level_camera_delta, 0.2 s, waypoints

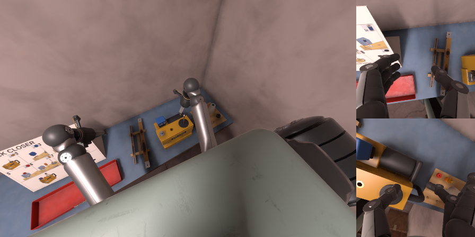R 42 631 463, -9 98 15, 52 -9 85, 55, tips 0 -42 145, 23 102 129, 0 31 146, -23 98 133. L -434 589 251, -13 92 38, 94 -1 33, 68, tips 0 44 145, 23 -42 147, 0 -42 147, -23 -42 147. Base. Camera 842, 0 85 52, 100 0 0

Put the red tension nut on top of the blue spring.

R563545568498496497488t500507500i500500500m500495499r500505496 L500500500499499501501t500501500i500500500m500500500r500500500 B500500500
